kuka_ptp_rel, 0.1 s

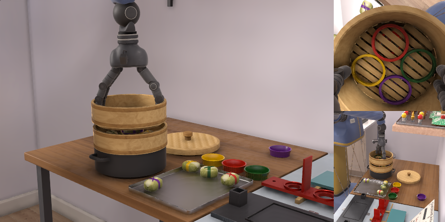R joints 121 48 -121 131 -73 9 36, 588 -267 197, 2 -3 -100, -68 73 -3, 152, tips 0 -85 177, 15 97 174, -15 97 174. Torso joints 668. Base. Camera -120 -1376 471, 59 78 -22, 80 -60 -1

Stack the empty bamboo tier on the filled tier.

PTP_REL {A1 -0.35, A2 -0.02, A3 -0.06, A4 0.02, A5 0.13, A6 -0.38, A7 0.05}
GRIP(152.2)
SET_thumb({thumb_x 0.0, thumb_y -0.9, thumb_z -0.5})
